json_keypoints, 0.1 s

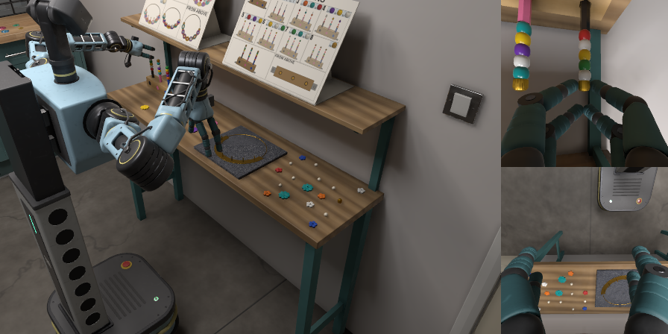R 251 -350 1072, 0 0 -100, 0 100 0, 112, tips 19 -66 131, 19 66 131, -19 66 131, -19 -66 131. L 635 555 973, 87 16 -47, -18 98 0, 13, tips 18 14 131, 19 -15 131, -19 -9 131, -19 6 131. Base. Camera -330 -1190 1706, 55 60 -58, 74 -67 1
{"right": {"points": [251.2, -350.1, 1191.6, 250.6, -415.6, 1071.4, 251.0, -283.9, 1071.8], "thumb": [18.5, -65.9, 131.1], "index": [18.6, 65.7, 131.2], "middle": [-18.6, 65.7, 131.2], "ring": [-18.6, -65.8, 131.2]}, "left": {"points": [531.2, 535.4, 1030.1, 632.1, 570.6, 973.2, 638.1, 538.6, 973.2], "thumb": [18.1, 13.8, 131.4], "index": [18.6, -15.0, 131.0], "middle": [-18.6, -8.6, 131.2], "ring": [-18.6, 5.8, 131.1]}, "base": [0.0, 0.0, 0.000]}

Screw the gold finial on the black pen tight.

{"right": {"points": [251.2, -350.2, 1191.6, 250.7, -415.6, 1071.3, 251.0, -283.9, 1071.8], "ring": [-18.6, -65.7, 131.2]}, "left": {"points": [529.2, 549.6, 1030.4, 634.0, 566.7, 973.3, 635.2, 543.4, 973.3], "thumb": [18.1, 7.8, 129.4], "index": [18.6, -7.0, 129.0], "middle": [-18.6, -1.6, 128.2], "ring": [-18.6, -1.2, 128.1]}}
